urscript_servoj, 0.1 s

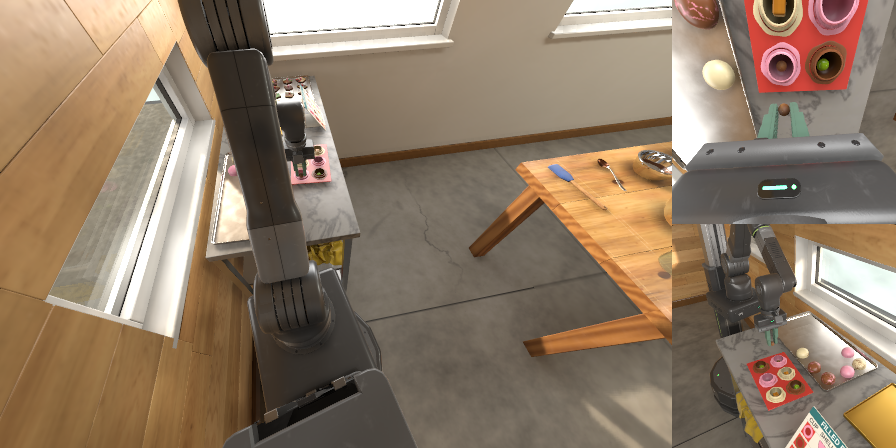R joints 9 45 87 0 49 3, 547 -145 85, 0 1 -100, -22 -98 0, 17. Torso joints 462. Base. Camera -102 -27 692, 52 -21 -83, -37 -93 0
servoj([0.1630, 0.7786, 1.5110, 0.0061, 0.8558, 0.0567])
rq_move(217)
set_torso([0.462])
set_base([0.000, 0.000, 0.0000])

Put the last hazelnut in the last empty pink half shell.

servoj([0.2183, 0.8553, 1.3509, 0.0018, 0.9353, 0.0047])
rq_move(223)
